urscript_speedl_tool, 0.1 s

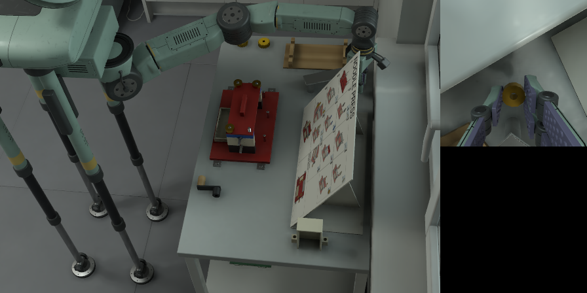R 263 1507 1327, 0 100 0, -63 0 -78, 24. Base. Camera 1560, -9 80 59, 99 11 0

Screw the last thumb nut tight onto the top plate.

speedl(in_tool([-0.061, 0.042, -0.103, 0.00, 0.00, -0.26]), a=5)
rq_move(222)
set_base([0.000, 0.000, 0.00])
